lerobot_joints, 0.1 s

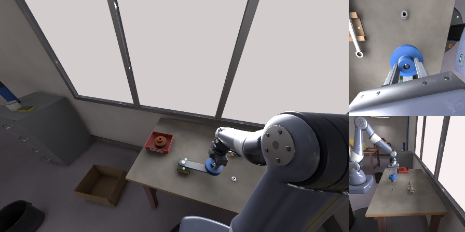R joints -9 22 108 0 50 -95, 403 56 109, -1 0 -100, -97 -25 1, 41. Torso joints 468. Base. Camera 24 177 706, 75 21 -62, 27 -96 0
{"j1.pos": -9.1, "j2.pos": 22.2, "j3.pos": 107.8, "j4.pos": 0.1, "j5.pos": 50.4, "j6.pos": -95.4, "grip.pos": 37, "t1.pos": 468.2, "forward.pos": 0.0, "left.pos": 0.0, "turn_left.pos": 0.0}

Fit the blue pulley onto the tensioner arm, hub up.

{"j1.pos": -9.1, "j2.pos": 22.5, "j3.pos": 107.9, "j4.pos": 0.0, "j5.pos": 50.1, "j6.pos": -95.2, "grip.pos": 1, "t1.pos": 468.6, "forward.pos": 0.1, "left.pos": -0.1, "turn_left.pos": 0.0}
